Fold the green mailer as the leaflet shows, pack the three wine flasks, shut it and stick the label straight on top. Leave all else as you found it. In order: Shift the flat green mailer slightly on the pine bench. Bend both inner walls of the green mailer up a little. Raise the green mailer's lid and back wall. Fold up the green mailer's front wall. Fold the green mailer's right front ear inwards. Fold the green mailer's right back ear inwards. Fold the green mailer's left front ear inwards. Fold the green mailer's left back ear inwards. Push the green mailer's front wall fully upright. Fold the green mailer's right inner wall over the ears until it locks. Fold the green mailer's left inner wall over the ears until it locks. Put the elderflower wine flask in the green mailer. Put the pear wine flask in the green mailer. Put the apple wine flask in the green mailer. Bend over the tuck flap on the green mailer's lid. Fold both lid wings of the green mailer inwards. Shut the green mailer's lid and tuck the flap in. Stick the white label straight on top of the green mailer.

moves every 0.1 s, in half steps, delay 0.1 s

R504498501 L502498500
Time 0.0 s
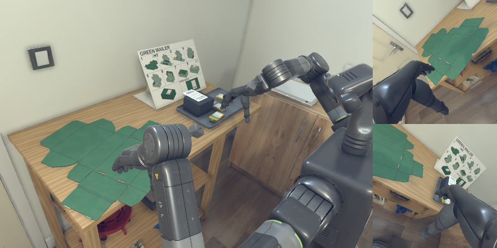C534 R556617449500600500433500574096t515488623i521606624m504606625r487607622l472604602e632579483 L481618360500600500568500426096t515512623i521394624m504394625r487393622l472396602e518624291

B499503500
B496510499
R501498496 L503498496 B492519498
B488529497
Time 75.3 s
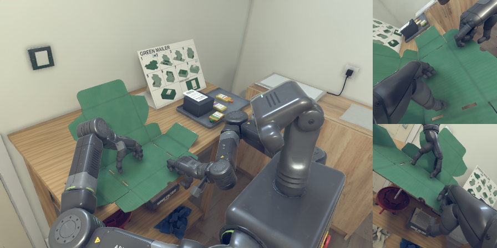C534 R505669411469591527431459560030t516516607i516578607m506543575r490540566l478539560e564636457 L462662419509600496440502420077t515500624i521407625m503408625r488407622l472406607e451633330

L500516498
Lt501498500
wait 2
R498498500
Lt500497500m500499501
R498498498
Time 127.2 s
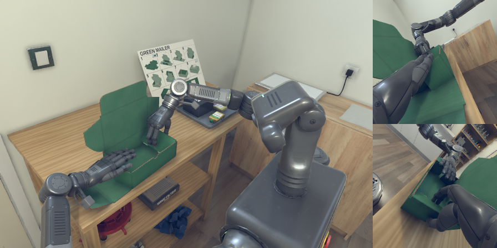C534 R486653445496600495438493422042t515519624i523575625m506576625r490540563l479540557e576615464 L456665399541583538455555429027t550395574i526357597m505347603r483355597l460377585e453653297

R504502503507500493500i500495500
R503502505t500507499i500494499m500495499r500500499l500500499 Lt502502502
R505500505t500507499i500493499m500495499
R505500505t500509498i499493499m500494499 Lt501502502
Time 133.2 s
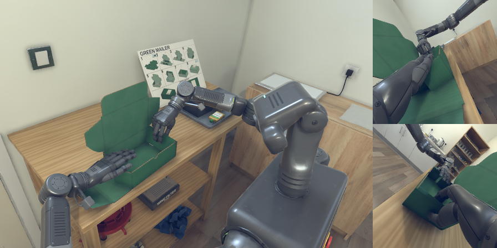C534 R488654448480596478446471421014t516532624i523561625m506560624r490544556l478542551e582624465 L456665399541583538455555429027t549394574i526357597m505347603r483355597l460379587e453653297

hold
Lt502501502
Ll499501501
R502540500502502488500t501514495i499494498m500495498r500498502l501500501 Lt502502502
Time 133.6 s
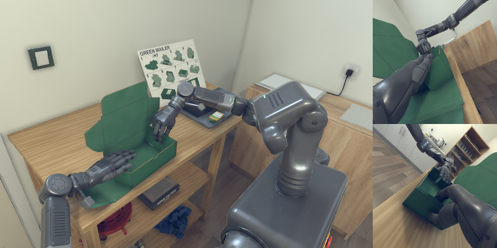C534 R488654448480595478446471421014t516532624i523561625m506560624r490544556l478541551e582624465 L456665399541583538455555429027t550394574i526357597m505347603r483355597l460377585e453653297

R500536498509504479500t502527489i498487495m499489495
R500532498514504476500t504534483i497484493m499486492r500498501 Lt502503502
R499528496516504474500m499488493r500499500l500500499 Lt505504503
R499524496516504474500t504533484i498485494m499488494 Lt505503503
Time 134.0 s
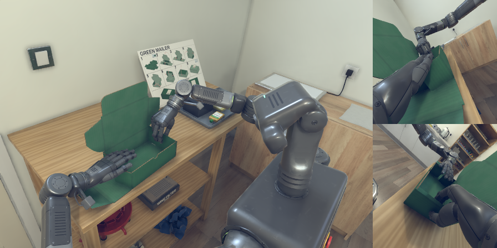C534 R488654448489599488442484420005t516536623i522556623m506556622r490544556l479541552e580621465 L456665399541583538455555429027t548394573i526357597m505347603r483355597l460377585e453653297

R499520496516504474500 Lt504503503
R499516496518504475500t504532484r500500501
R497512493518504475500 Lt502502503
R499512496520502477500e468470487 Lt502502503
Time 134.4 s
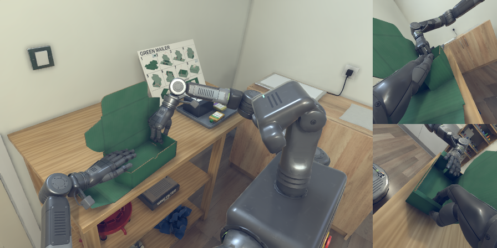C534 R488655448504600503438505421003t515537623i523555623m505555622r490543555l478541551e575615463 L456665399541583538455555429027t550394574i526357597m505347603r483355597l460377585e452653297

R499516496522500479500l500501500e470470485 Lt501502503
R501518496517500484500 Lt501502503
R502522498508500491500t505534483i498488495
R504522501
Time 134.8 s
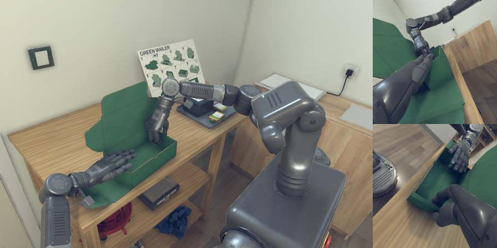C534 R488655448515598515439521424004t515535623i523553623m505554621r490543556l478542551e569608461 L456665399541583538455555429027t550394574i526357597m505347603r483355597l460377585e452653297

R504524501 Ll499502502
Lt502503503
hold
hold
R506516503491494505500 L502508498t502502503
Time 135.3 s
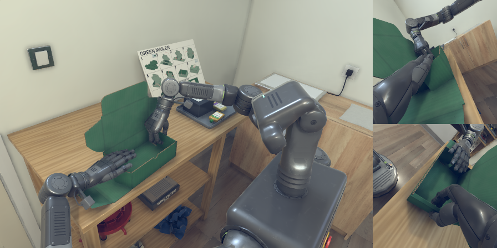C534 R488655448515598515439521424004t515535623i523553623m505554621r490543556l478542551e569608461 L456665399541583538455555429027t549394574i526357597m505347603r483355597l460378586e452653297

R507510505480490513500 L502496498
R507506505475492514500 L500484498t501501502
R507504505477496515500 L500476498t501501501l499500500
R508502503477500515500t504532483i497487494m500490495 L500480498t503501500l500499499
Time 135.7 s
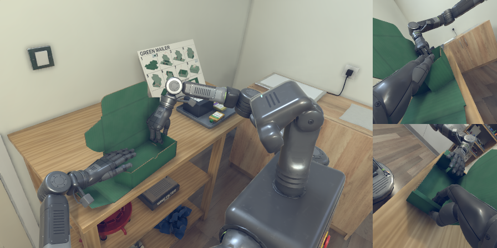C534 R488655448506600502442505419003t516536623i524555624m505554622r490543556l478542551e572613462 L456663399541583536455554428029t551396577i526357597m505347603r483355597l459379587e452652297

R508502503477500515500 Lt504500498
R506500503477500517500 L502498498l501499499
R506498503477502517500t503531484i497485493m500489494
R506498503477502515500 Lt502500499
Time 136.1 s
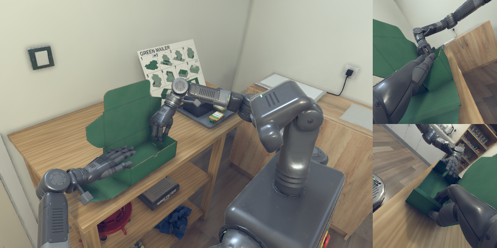C534 R488654448493599486442485420003t516536623i523555624m505554623r490544556l478542551e577619464 L456661399541583537455553428029t554396575i526357597m505347603r483355597l460378586e452651297

R504498503478502513500e514520502
hold
R502502500 Lt502501500
hold
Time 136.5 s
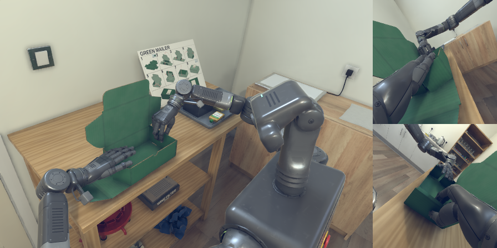C534 R489654449486596476444473422004t516536623i522555624m504554623r490545557l478542551e581622465 L456661399541583536455553428028t556396574i526357597m505347603r483355597l460377585e452651297

Rm501488492 Lt501501501
Rt502531485i498487494
R502510498t501524490i499490496m499492495
R502522498t500519493i500493497m497494497
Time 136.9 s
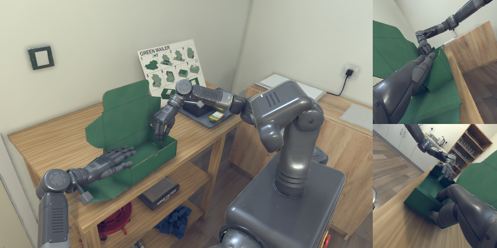C534 R489654449486596476444473422004t516536623i522555624m509554623r490544557l478542551e581622465 L456661399541583536455553428029t556396574i526357597m505347603r483355597l460377585e452651297

R502524500t499515494i500494497m497496497
R502522502t499513496i500495498m499497498
Rt499511496i499496498m499498498
Rt501512496i500498499m501500500
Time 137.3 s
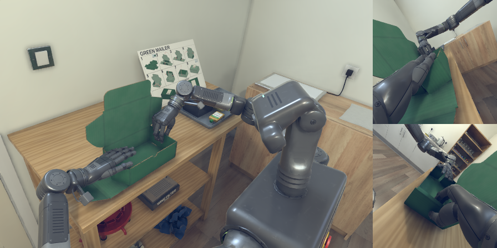C534 R489654448485596476444472422005t516535624i523555624m506555623r490544556l478542551e581623465 L456661398541583536455554428029t556396574i526357597m505347603r483355597l460377585e452651297

Rt501511496
R502526502t501510497i500498499 Lt499500500
R502532502m499500500
R504536503t500509497i499499499
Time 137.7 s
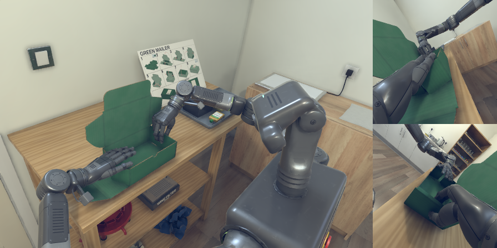C534 R489654448484596477444472422006t516535623i523556624m507555623r490544556l478542551e581623465 L456661398541583537455554429029t555396574i526357597m505347603r483355597l460377585e452651297

R504538503
R504540501 Lt499500500
R504540501i500498500
hold
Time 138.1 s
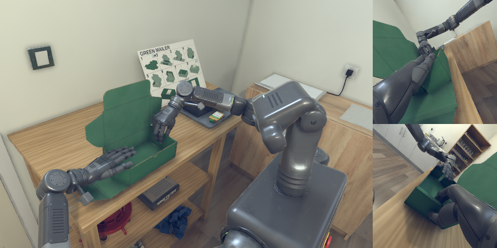C534 R489655448483596477444472422007t516535623i523556624m506556623r490544557l478542551e581624465 L456661398541583537455554429029t554396574i526357597m505347603r483355597l460377585e452651297

Rt500508498 Lt501500501
hold
Lt500500501
Lt501501500
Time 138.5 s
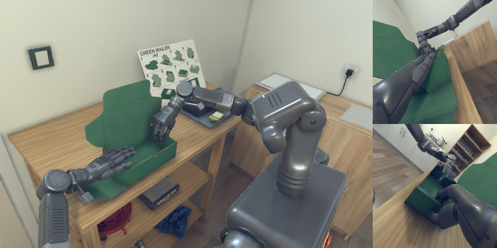C534 R489655448484596477445472422007t516535623i523556624m505556623r490545557l478542551e581624465 L456661398541583537455554429029t555396575i526357597m505347603r483355597l460377585e452651297

R502540500 L500494502t502501500
R502542500 L496474497
L490456486t501500500e489474490
L478454462
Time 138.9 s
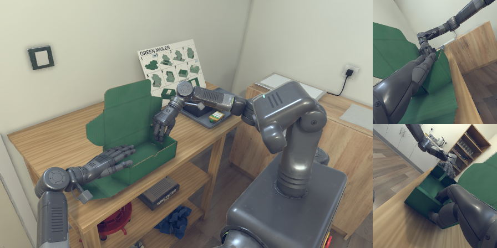C534 R489655448483596477444471422007t516535623i523556624m505556623r490544556l478542551e581624465 L456657397541584537455554429030t557397575i526357597m505347603r483355597l460377585e451650297

L466460438t499499500
R502542498495500493500 L458468422498498500500
L458470422498496502500
L464464446493486505500t496499500
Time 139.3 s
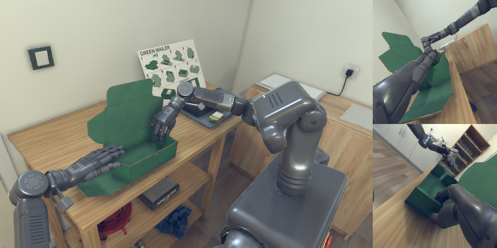C534 R489655449483596477445471422007t516535623i523556624m505556623r490544556l478542551e582624465 L448649383540584537456553428029t557397575i526357597m505347603r483355597l460377585e450645288

L472460471486476510500t496498500
L481458491484472514500t495498500e495454469
R500542498 L486464502484472514500t501500500
L487466508484472512500
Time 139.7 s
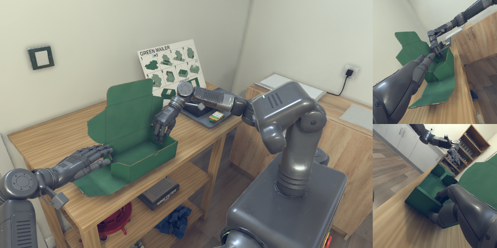C534 R489655449483596476445471422007t516534623i523556624m505556623r490544556l478542551e582624465 L443641377527590534465542416028t553395575i526357597m505347603r483355597l460377585e450638279

R500542498 L488466510484472512500t502501500
L488466510484472514500t499500500
L488466510484472514500t501500500
R502544498 L490466513486472514500t501500500
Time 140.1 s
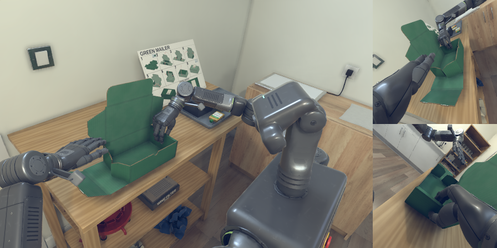C534 R489655449483596477445471422007t516534623i523556624m505556623r490544556l478542551e581624465 L439633378511596527481529406029t555396574i526357597m505347603r483355597l460377585e449630278

L490470513488474512500
L493482507493484507500t499500500
Lt501500500
Lt499500500
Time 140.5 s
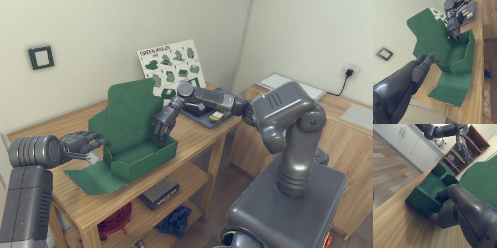C534 R489655449483596477445471422007t516534623i523556624m505556623r490544555l478542551e582625465 L438628379501598521494521402029t556396574i526357597m505347603r483355597l460377585e447625281

hold
Lt499500500
hold
L497500506
L497502506
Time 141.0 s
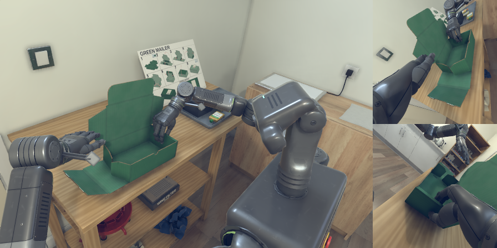C534 R489655449482596477445471422007t516534623i523556624m505556623r490544555l478542551e582625465 L438628379501598521494521402029t555396574i526357597m505347603r483355597l460377585e447625281

hold
L497502504
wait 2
Lt505502501i500502503
Lt520521513i499510511m500507507r500511510l500502502
Lt520550532i499519518m501519515r502552523l502521515
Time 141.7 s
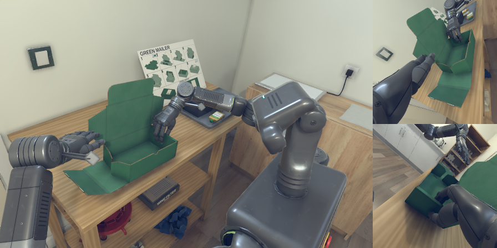C534 R489655449482596477445471422007t516534623i523556624m505556623r490544555l478542551e582625465 L437629379501598521494521402029t556397575i526357597m505347603r483355597l460377585e447625281

Lt495578545i498527521m502535520r506592502l512564513
Lt452590537i498526516m502535515r507587461l517578482
Lt446564520i499519510r504549447l513556459
Lt458537502m500513502l509519466
